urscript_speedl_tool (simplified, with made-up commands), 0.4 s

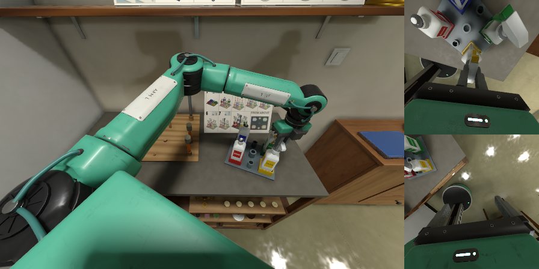R 512 196 88, 0 100 0, 87 0 -49, 110. L 316 426 353, 0 100 0, 99 0 14, 16. Base. Head 29 46. Camera 1488, 0 72 70, 100 0 0

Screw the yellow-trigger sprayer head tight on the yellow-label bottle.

right: speedl(in_tool([0.000, 0.000, 0.000, 0.00, 0.00, 0.00]), a=5)
right: rq_move(0)
left: speedl(in_tool([-0.001, -0.001, -0.001, 0.00, -0.01, 2.18]), a=5)
left: rq_move(254)
set_base([0.000, 0.000, 0.000])
set_head([0.00, 0.00])
